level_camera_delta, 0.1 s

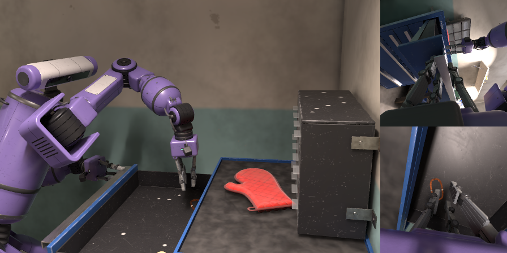R -29 547 1263, 5 100 2, -100 5 8, 20. L -312 587 1468, 87 -1 -49, -1 -100 0, 23. Camera 666, -1 26 96, 100 4 0

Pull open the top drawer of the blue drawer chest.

R503523515498470500500 L499499503500500501477
